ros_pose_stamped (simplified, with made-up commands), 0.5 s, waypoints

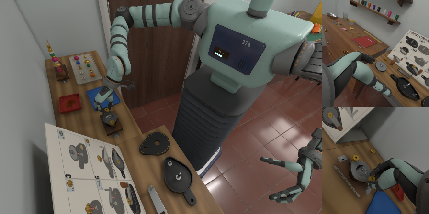R 512 -263 59, -1 1 -100, 100 -9 -1, 10, tips 12 27 104, 20 51 105, 5 49 105. L 339 322 154, 54 -71 -45, -72 -67 19, 81, tips 13 10 103, 18 -89 104, 3 -89 105. Base. Camera 682 184 601, -50 -42 -76, -71 70 8
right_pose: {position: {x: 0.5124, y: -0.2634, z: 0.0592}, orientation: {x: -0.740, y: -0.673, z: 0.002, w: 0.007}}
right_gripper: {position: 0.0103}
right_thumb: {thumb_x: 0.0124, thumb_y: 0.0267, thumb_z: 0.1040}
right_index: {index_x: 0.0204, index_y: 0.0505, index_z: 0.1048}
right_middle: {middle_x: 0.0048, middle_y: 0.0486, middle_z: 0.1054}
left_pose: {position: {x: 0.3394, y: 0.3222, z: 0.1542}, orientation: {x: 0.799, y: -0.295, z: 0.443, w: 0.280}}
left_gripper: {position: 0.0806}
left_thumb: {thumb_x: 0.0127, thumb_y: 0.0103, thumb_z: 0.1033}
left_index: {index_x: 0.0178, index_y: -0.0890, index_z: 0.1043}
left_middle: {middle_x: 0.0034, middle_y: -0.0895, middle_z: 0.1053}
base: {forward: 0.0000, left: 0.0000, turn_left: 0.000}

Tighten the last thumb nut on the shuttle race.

right_pose: {position: {x: 0.5125, y: -0.2630, z: 0.0599}, orientation: {x: -0.965, y: -0.263, z: 0.001, w: 0.003}}
right_gripper: {position: 0.0000}
right_thumb: {thumb_x: 0.0129, thumb_y: 0.0308, thumb_z: 0.1032}
right_index: {index_x: 0.0198, index_y: 0.0482, index_z: 0.1042}
right_middle: {middle_x: 0.0048, middle_y: 0.0458, middle_z: 0.1043}
left_pose: {position: {x: 0.3396, y: 0.3228, z: 0.1539}, orientation: {x: 0.799, y: -0.295, z: 0.443, w: 0.280}}
base: {forward: -0.0001, left: 0.0000, turn_left: 0.000}
